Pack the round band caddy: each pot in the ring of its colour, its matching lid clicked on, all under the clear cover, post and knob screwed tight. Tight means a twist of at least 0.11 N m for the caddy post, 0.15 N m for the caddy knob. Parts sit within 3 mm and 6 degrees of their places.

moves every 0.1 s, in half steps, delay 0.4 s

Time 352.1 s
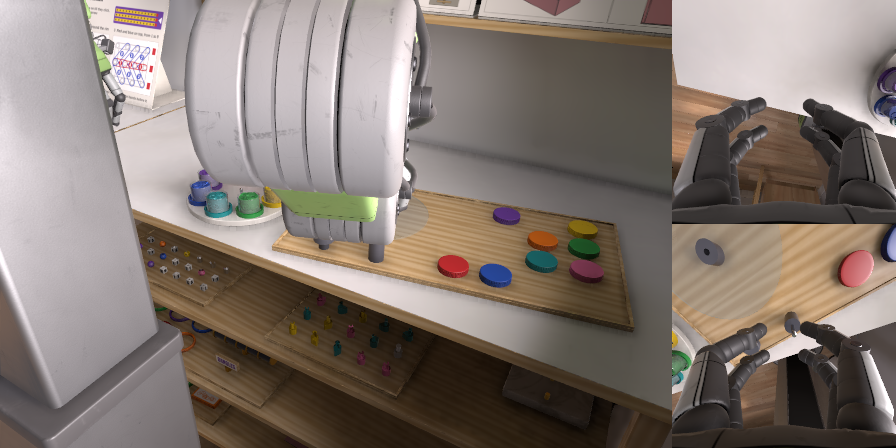C531 R513596414500600500566500425036t518474646i518526647m482525647r482474647e500549339 L382585482500600500595500470040t518528647i518472647m482472646r482528647e407542412

R500514497500500500500
hold
hold
hold
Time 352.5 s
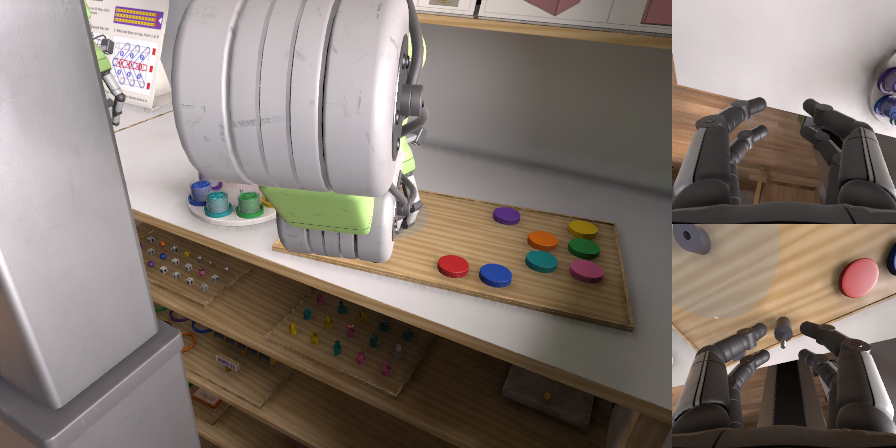C531 R515602412500600500570500429036t518474646i518526647m482525647r482474647e499551338 L383585482500600500595500470040t518528647i518472647m482472646r482528647e407542412

hold
R499500498
hold
R500500500
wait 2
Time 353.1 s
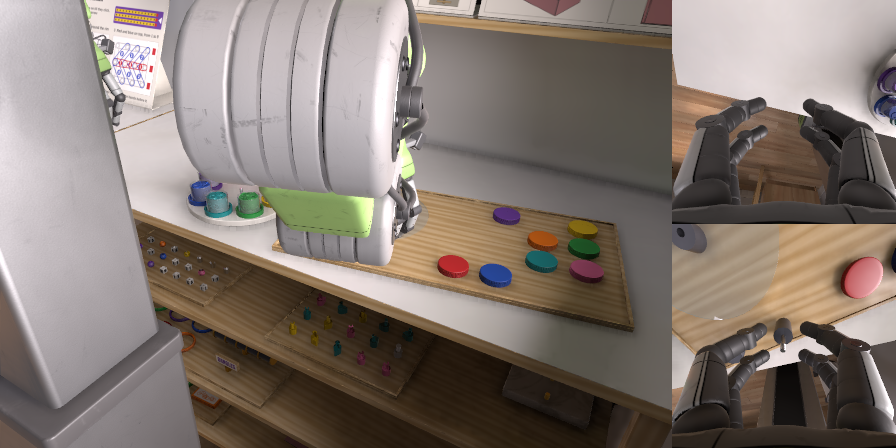C531 R515602412500600500570500429036t518474646i518526647m482525647r482474647e499551338 L383585482500600500595500470040t518528647i518472647m482472646r482528647e407542412

R500500497
R500502497t500502500i500497500m500497500r500503500
R500510497t500504500i500495500m500495500r500505500
R500518500t500504500i500495500r500505500
R500520500t500504500i500495500m500495500r500505500
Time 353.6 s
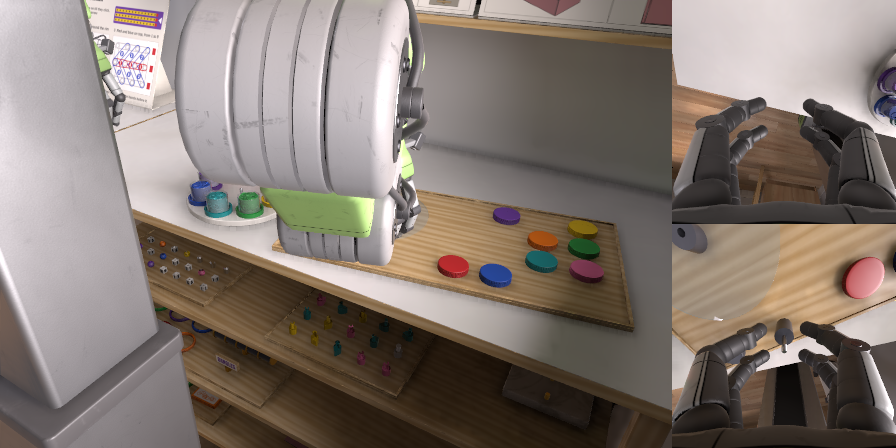C531 R514603413500600500570500429036t518474646i518526647m482525647r482474647e499551338 L383585482500600500595500470040t518528647i518472647m482472646r482528647e407542412

R500518497t500504500i500495500m500495500r500505500
R500512497t500504500i500495500m500495500r500505500
R500508497t500504500i500495500m500495500r500505500
R500504497t500504500i500495500m500495500r500505500
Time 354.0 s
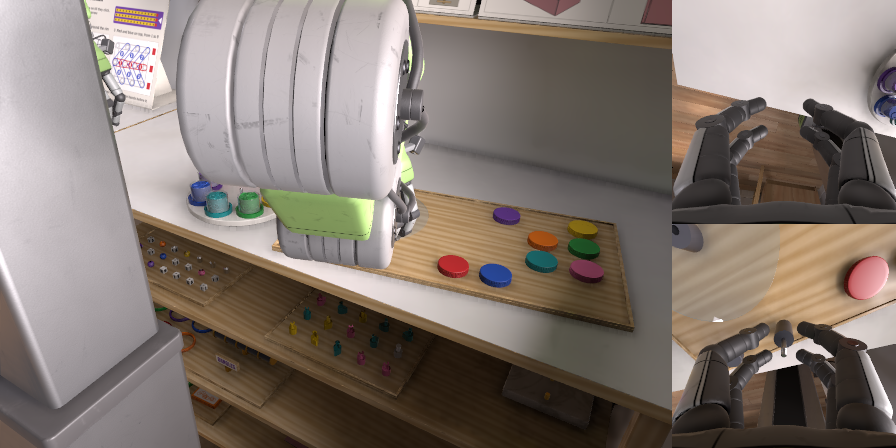C531 R514606413500600500570500429028t518478646i518521647m482521647r482478647e499553338 L382585482500600500595500470040t518528647i518472647m482472646r482528647e407542412

R500502497t500504500i500495500m500495500r500505500
Rt500504500i500495500m500495500r500505500
Rt500504500i500495500m500495500r500505500
Rt500504500i500495500m500495500r500506500
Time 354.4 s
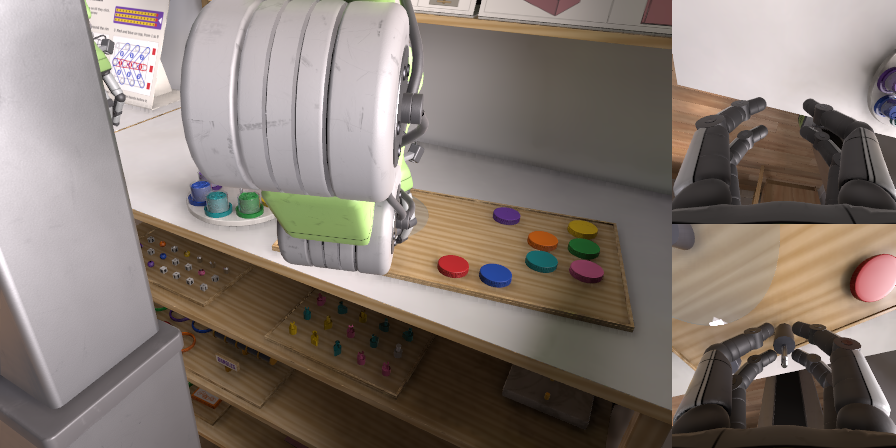C531 R515608413500600500570500429017t518483646i518516647m482515647r482484647e499554338 L383585482500600500595500470040t518528647i518472647m482472646r482528647e407542412

Rt500504500i500495500m500495500r500506500
Rt500504500i500495500m500495500r500505500
Rt501500500i500498499m500498499r500502499
Rt500507496i500487493m500488493r500513493
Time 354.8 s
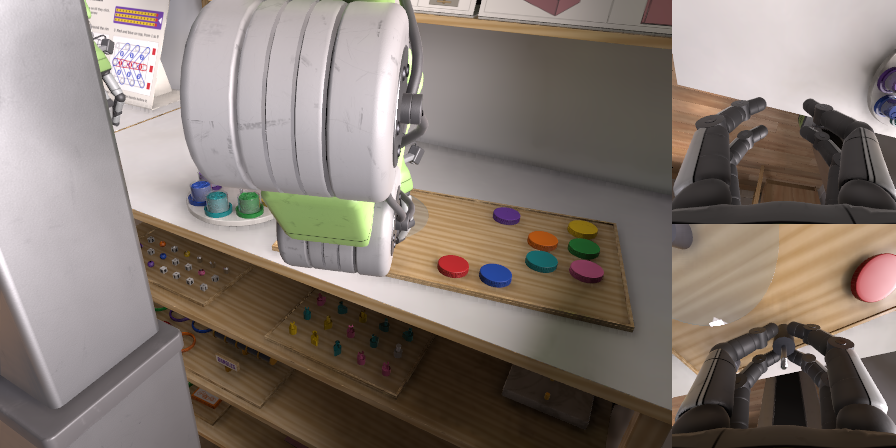C531 R515608413500600500570500429006t518488646i518510647m482509647r482490647e499554338 L382585482500600500595500470040t518528647i518472647m482472646r482528647e407542412

R499492498t500517492i500475486m500475486r500526486
R499480498500498500500t500522488i500469480m500468480r500533479
R497466502500490500500
R490454507500480500500
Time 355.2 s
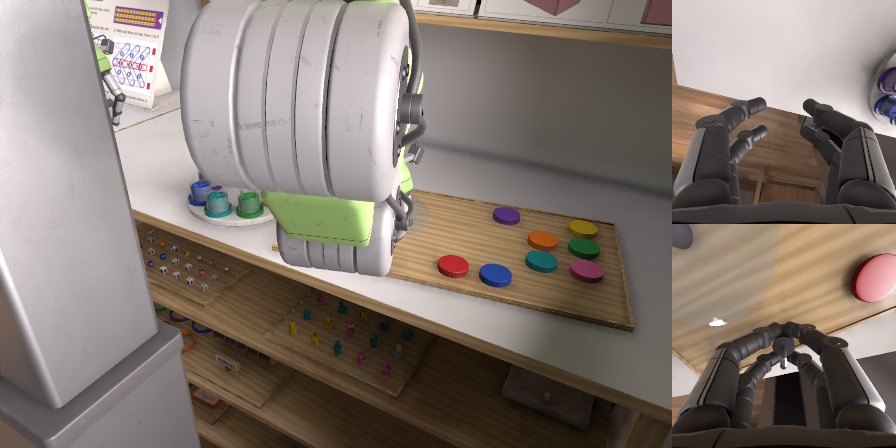C531 R515608413500600500570500429000t518490647i518507647m482507647r482493647e499554338 L382585482500600500595500470040t518528647i518472647m482472646r482528647e407542412

R478450517500470500500i500471482
R467452525500466500500t500514493i500479488m500477487r500524486
R460460533500464500500i500479489m500478488r500523487
R453470538500462500500
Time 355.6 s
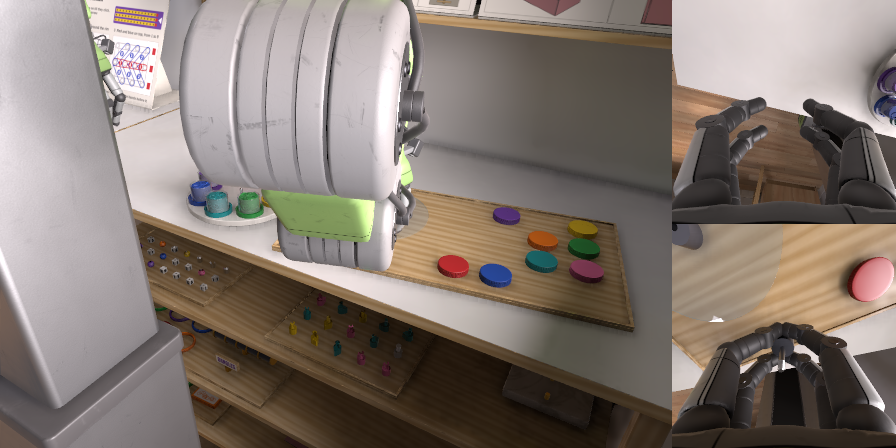C531 R514603413500600500574500433000t519493645i518503645m482505646r482495646e499551339 L383585482500600500595500470040t518528647i518472647m482472646r482528647e407542412

R449480541500462500500e498500544 Le500498500
R447488543501462502500i500478487m500476487r500525486
R449492541501462502500i500479488m500478488r500524487
R449494541501464502500t500516492i500476486m500475486r500526485
